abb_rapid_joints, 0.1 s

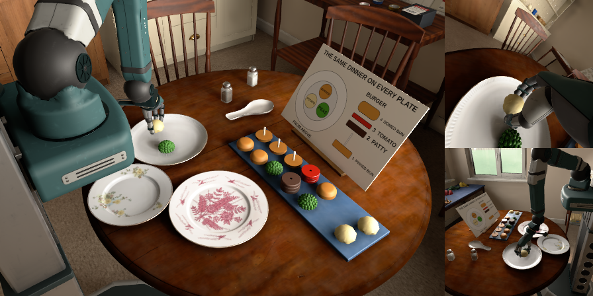R joints -45 64 123 -44 0, 355 316 64, 0 0 -100, 71 71 0, 47, tips 16 15 124, 24 77 125, 6 77 125. Torso joints 778. Base. Camera -37 -616 817, 44 62 -65, 82 -58 0
MoveAbsJ [-44.9,63.8,122.9,-43.9,0.0], vmax, fine, tool0;
g_MoveTo 47.1;
Set_thumb [16.0,14.9,124.5];
Set_index [23.9,76.8,125.2];
Set_middle [6.2,77.3,125.2];
Set_torso [778.0];
Set_base [0.0,0.0,0.0];

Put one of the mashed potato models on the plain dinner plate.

MoveAbsJ [-44.9,64.9,122.1,-44.2,0.0], vmax, fine, tool0;
g_MoveTo 32.2;
Set_thumb [16.0,29.9,122.5];
Set_index [23.2,69.6,124.6];
Set_middle [6.6,70.3,124.1];
Set_base [-0.1,0.0,0.0];
